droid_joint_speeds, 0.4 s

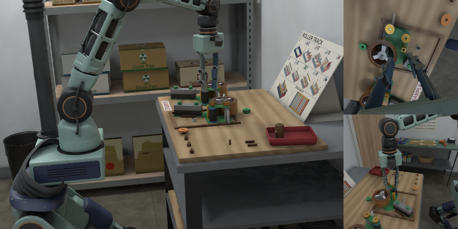R joints 1 23 33 87 -13 73 -86, 490 197 145, 0 0 -100, -87 -49 0, 38. Torso joints 219. Base. Camera 160 -1558 614, 10 95 -31, 99 -12 -5

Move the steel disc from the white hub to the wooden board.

[-0.16, 0.37, -0.06, -0.49, -0.14, 0.13, 0.02, 0.73, 0.000, 0.000, 0.000, 0.000]
